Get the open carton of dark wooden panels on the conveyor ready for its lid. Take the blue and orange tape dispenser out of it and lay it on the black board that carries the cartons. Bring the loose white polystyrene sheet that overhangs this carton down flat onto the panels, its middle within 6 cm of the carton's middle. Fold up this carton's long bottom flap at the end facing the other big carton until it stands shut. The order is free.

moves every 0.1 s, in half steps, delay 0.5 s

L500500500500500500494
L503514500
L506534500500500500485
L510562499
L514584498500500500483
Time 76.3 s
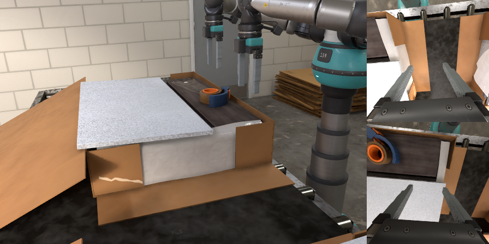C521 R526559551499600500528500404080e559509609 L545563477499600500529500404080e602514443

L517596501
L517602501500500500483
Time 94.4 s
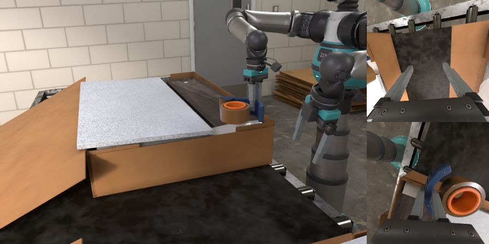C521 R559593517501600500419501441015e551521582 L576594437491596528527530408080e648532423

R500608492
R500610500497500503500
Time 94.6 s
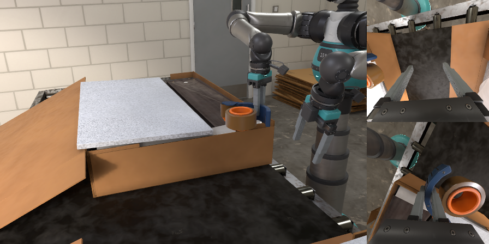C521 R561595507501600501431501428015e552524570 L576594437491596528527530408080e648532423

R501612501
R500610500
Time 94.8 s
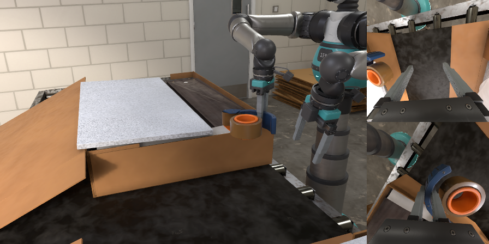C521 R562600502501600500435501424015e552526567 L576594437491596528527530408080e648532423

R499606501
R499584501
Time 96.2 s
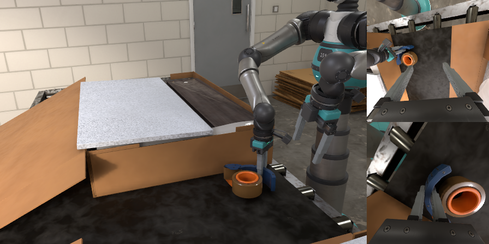C521 R563650499501600500436500423015e561556557 L576594437491595528527530409080e648532423

hold
hold
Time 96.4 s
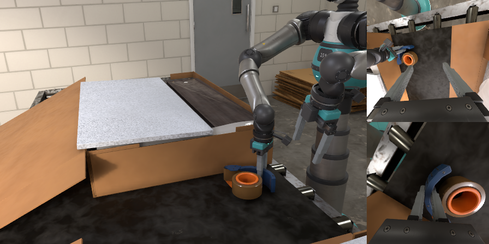C521 R563651499501600500436500423015e561556557 L576594437491595528527530409080e648532423

hold
hold
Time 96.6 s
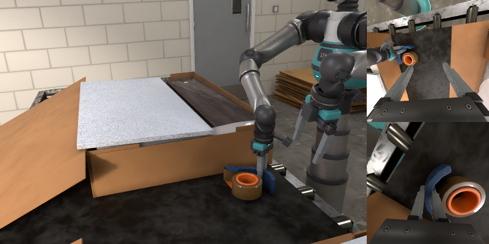C521 R562651499499600500436500423015e561557557 L576594437491595528527530409080e648532423

hold
R501500499499500499519
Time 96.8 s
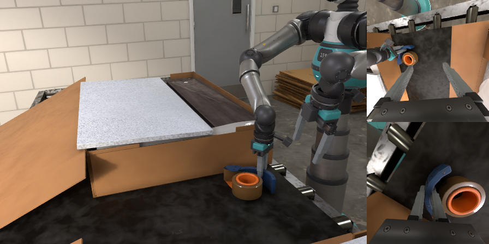C521 R563651499499600500436500423015e562557556 L576594437491595528527530409080e648532423

hold
hold
hold
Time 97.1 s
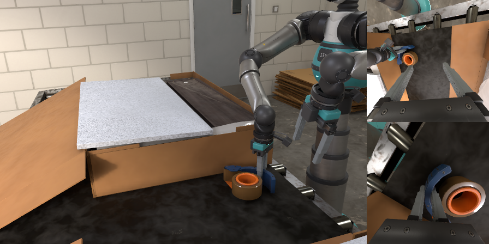C521 R562651499500600500436500423015e561557557 L576594437491595528527530409080e648532423

hold
hold
hold
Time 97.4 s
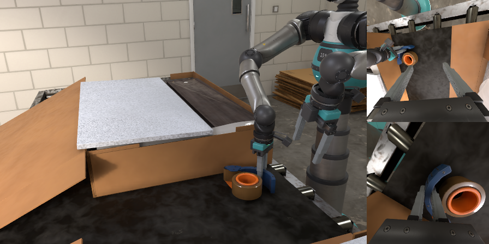C521 R563651499500600500436500423022e561557557 L576594437491595528527530409080e648532423

hold
R499476501
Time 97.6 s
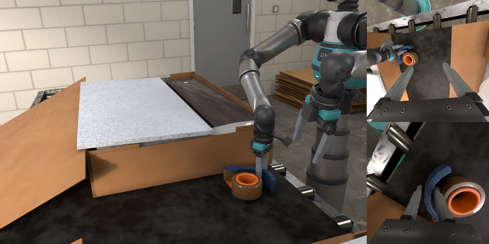C521 R563651499500600500436500423034e561557557 L576594437491595528527530409080e648532423

R499450501
R499422501503498503500
R499404501503496506505
R497394500502492509500
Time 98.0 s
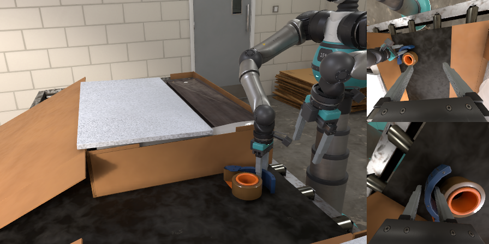C521 R563651499500600500436500423034e561557557 L576594437491595528527530409080e648532423

R497394503504490510505
R493394504505490512500
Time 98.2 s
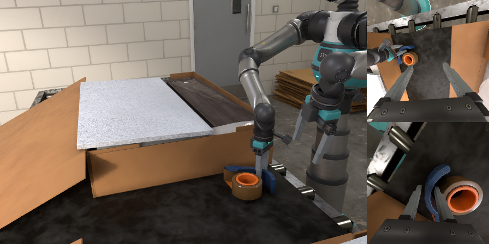C521 R562648499500600499436500423034e561556557 L576594437491595528527530409080e648532423

R487398509506490513505
R468404521508488515500
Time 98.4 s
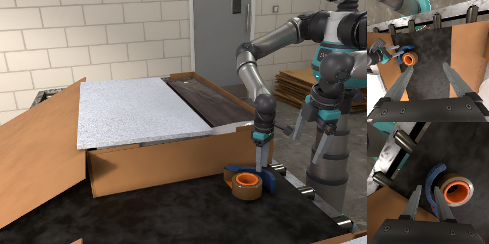C521 R562639499498600500437499422034e558551559 L576594437491595528527530409080e648532423

R451416536506488516504
R432438550506488516500
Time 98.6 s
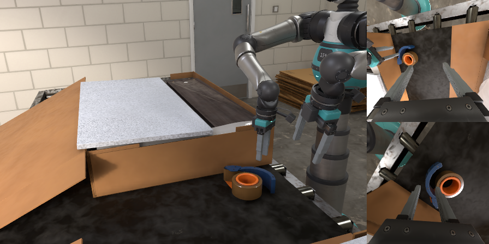C521 R562627499495600501439497420042e556543560 L576594437491595529527530409080e648532423

R420460561506488516503
R415480567506488513500
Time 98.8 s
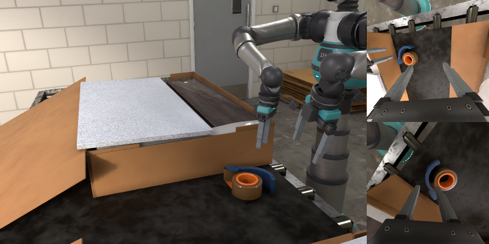C521 R561616500490599502443496418046e554536560 L576594437491595529527530409080e648532423

R413492568505488512503
R412498566504490513500
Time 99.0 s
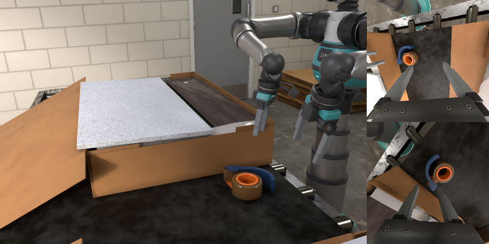C521 R557605502484599504447495416051e554529562 L576594437491595529527530409080e648532423

R410500568504490513503
R413500568505490512500e503492557
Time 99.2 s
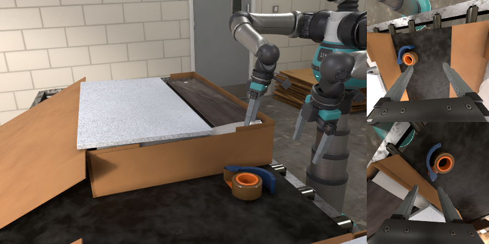C521 R550599509478597505451493413054e553523567 L576594437491595529527530409080e648532423

R412500569505490512504
R412498566504490513500
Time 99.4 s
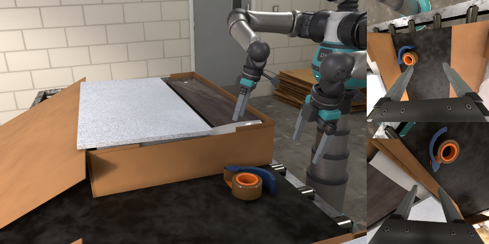C521 R541598516473596506455493411057e552521574 L576594437491595529527530409080e648532423

R413498568504490513503
R413498568505490514500
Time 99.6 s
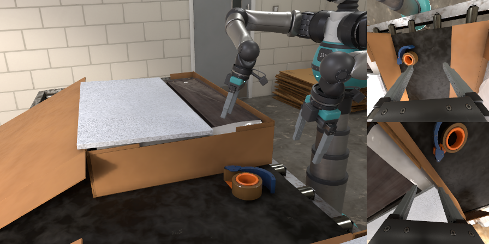C521 R531598523468595506459492409060e551520582 L576594437491595529527530409080e648532423

R413498565505490514503
R412500566504490513500
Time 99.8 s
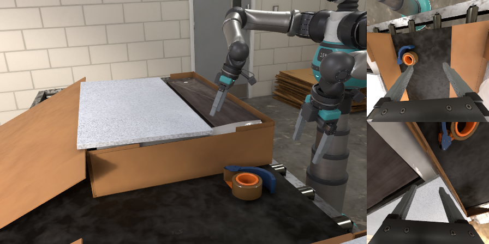C521 R522597531464593506463492408064e552519588 L576594437491595529527530409080e648532423

R413500568504490513503
R413498568504490513500
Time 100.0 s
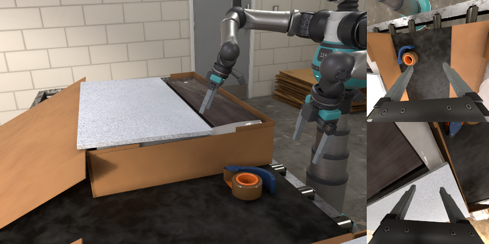C521 R512597538460591506467492406067e552519594 L576594437491595528527530409080e648532423

R415496567504490513504
R415498567504490513500
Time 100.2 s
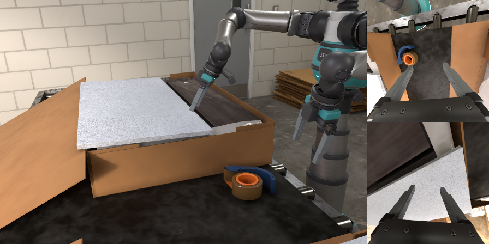C521 R503597545455589506471492405070e553520599 L576594437491595528527530409080e648532423

R413500568505490514503e500510503
R415504567505490514500
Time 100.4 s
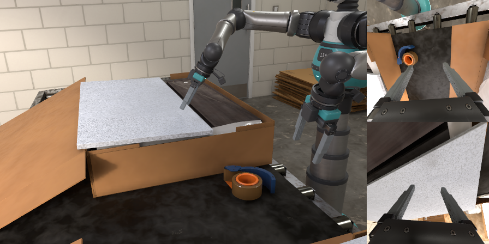C521 R494597553451587506475492404073e554521603 L576594437491595528527530409080e648532423

R415508564504490513500
R419520565504490513500
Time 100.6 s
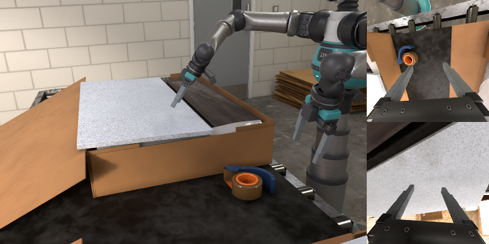C521 R484597560447584505479492403077e555522606 L576594437491595528527530409080e648532423

R426528561504490513500
R442526550502492511500
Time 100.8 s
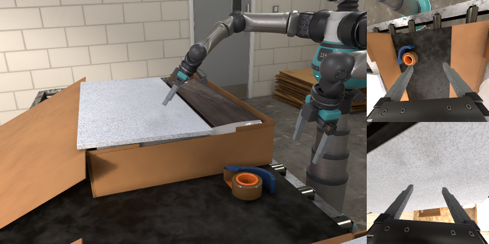C521 R475597567443582504483493402080e556524607 L576594437491595528527530409080e648532423

R460520533502496509500
R479512516501498504500
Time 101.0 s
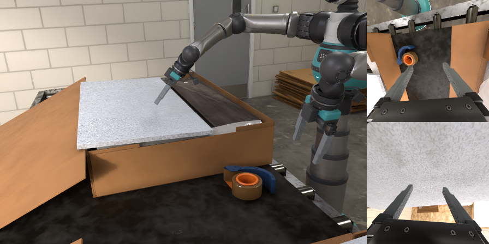C521 R464598577438578503487494401080e555527607 L576594437491595528527530409080e648533423

hold
hold
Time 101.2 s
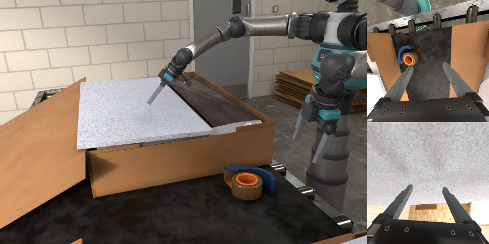C521 R458600582435576502490495401080e555529606 L576594437491595528527530409080e648533423

hold
R500502500
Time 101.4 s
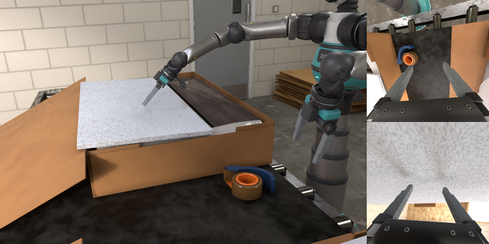C521 R451603588432573502493496400080e554537602 L576594437491595528527530409080e648533423

R500506500
R500510500
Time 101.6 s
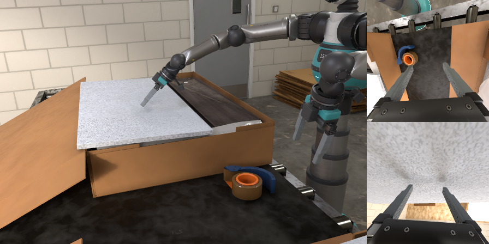C521 R450604589432573501494496400080e554538601 L576594437491595528527530409080e648533423

R501510499
R501510499
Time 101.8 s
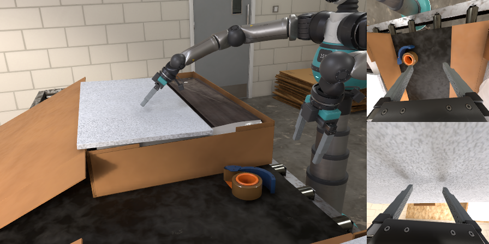C521 R451604588432573501494496400080e554538601 L576594437491595528527530409080e648533423

R500512500
R500512500
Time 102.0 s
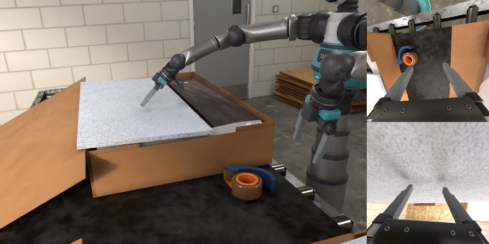C521 R450604588432573501494496400080e554538601 L576594437491595528527530409080e648533423

R500512500
R500500500
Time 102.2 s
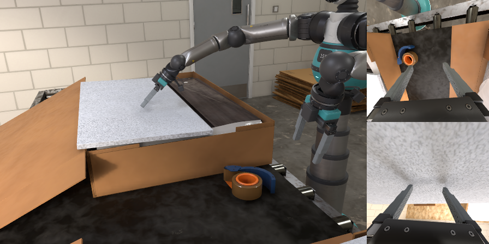C521 R450605588432573501494496400080e554539600 L576594437491595528527530409080e648533423

hold
hold
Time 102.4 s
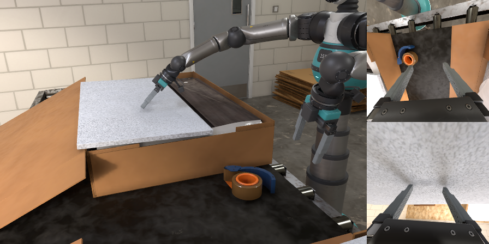C521 R451606588432573501494496400080e554539600 L576594437491595528527530409080e648533423

hold
hold
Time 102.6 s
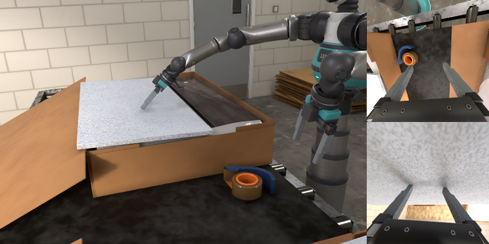C521 R451607588432573501494496400080e554540599 L576594437491595528527530409080e648533423

hold
R500502503
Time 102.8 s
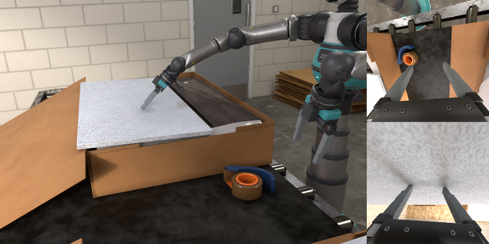C521 R450607588432573501494496400080e554540599 L576594437491595528527530409080e648533423

R500504503
R500504500
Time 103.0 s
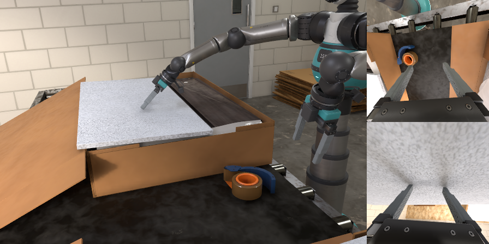C521 R451607588432573501494496400080e554540599 L576594437491595528527530409080e648533423

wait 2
R506504503
R515504511
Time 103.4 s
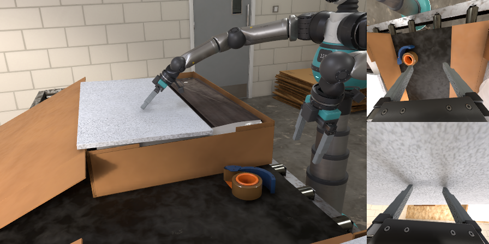C521 R451607588432573501494496400080e554540599 L576594437491595528527530409080e648533423

R526506520
R534506526
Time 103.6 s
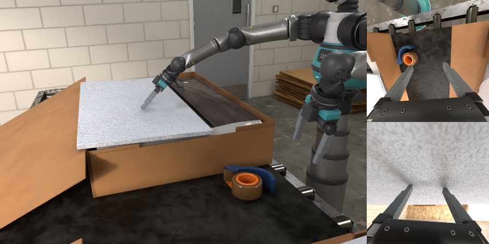C521 R450607588432573502494496400080e554540599 L576594437491595528527530409080e648533423

R542506529
R546508533
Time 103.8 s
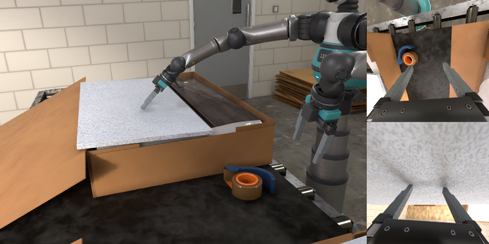C521 R451607588432573502494496400080e554540599 L576594437491595528527530409080e648533423

R556508541
R568502549
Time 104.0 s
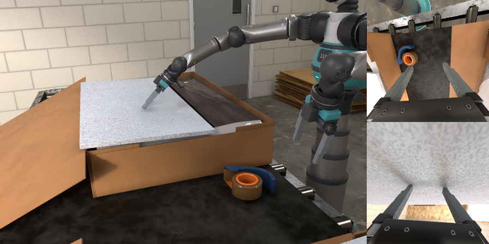C521 R453607591431573502494497400080e555538604 L576594437491595529527530409080e648533423

R578504556
R579504558
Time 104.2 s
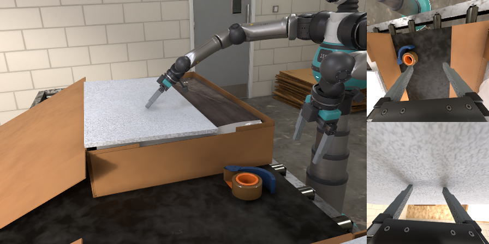C521 R456607593431573502494497400080e556537607 L576594437491595529527530409080e648533423

R562502544497500497500
R530502521
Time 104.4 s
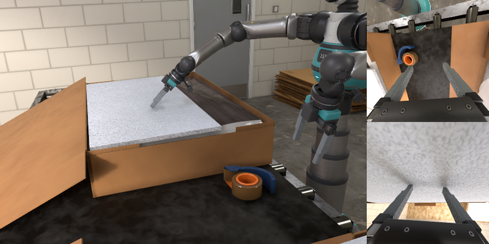C521 R461607596431572502494497400080e558534614 L576594437491595529527530409080e648533423

hold
hold
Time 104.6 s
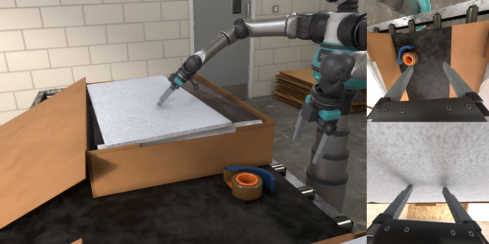C521 R469607602431572502494497400080e563533622 L576594437491595529527530409080e648533423

hold
R500504500503500500500
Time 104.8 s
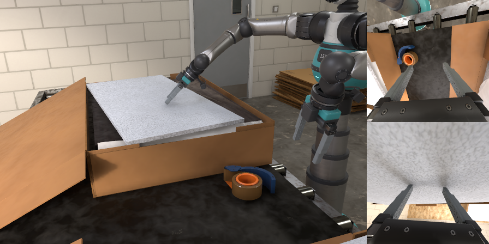C521 R478607609431573502494496400080e572532634 L576594437491595529527530409080e648533423

R499508499507500499500
R499508496507504499500
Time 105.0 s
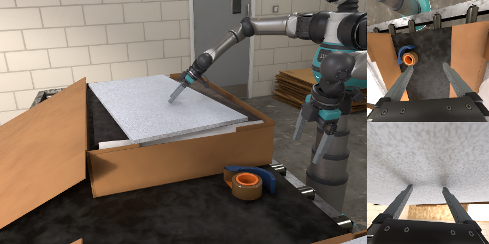C521 R479607609431573501494496400080e573532635 L576594437491595529527530409080e648533423

R496506490503512500500
R496506487501518499500
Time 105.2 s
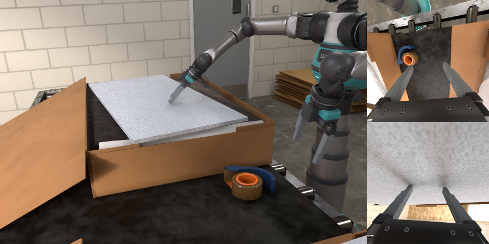C521 R479608609432573501494496400080e573532634 L576594437491595528527530409080e648533423

R495506486501520499500
R495506488501516499500
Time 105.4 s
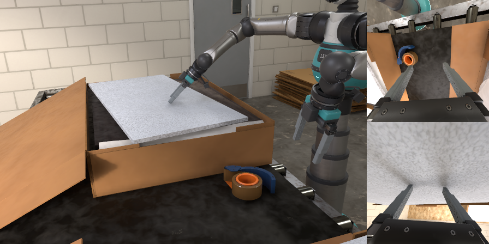C521 R479608609432573503494499400080e572532634 L576594437491595528527530409080e648533423

hold
hold
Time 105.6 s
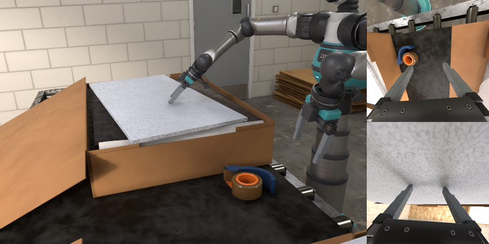C521 R479608609432573506491500400080e572532633 L576594437491595528527530409080e648533423

hold
R503484500500500492500
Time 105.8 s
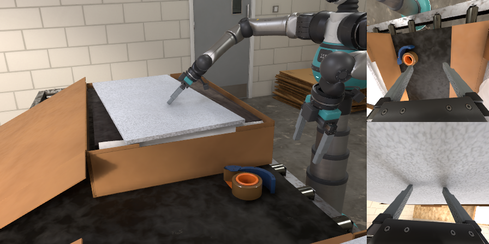C521 R478608607432573511484500401080e570532632 L576594437491595528527530409080e648533423

R508460500499496484500
R520432498498494477500
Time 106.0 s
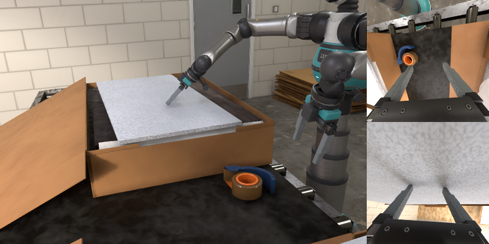C521 R478608606433573514479500402080e568533629 L576594437491595528527530409080e648533423

R541420495497492470500
R560420489496490466500
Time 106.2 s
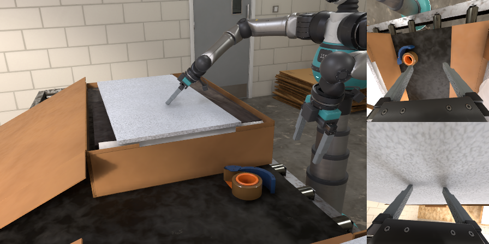C521 R478608606433573514479500402080e568533629 L576594437491595528527530409080e648533423

R576426488495490464500
R581428488495490464500
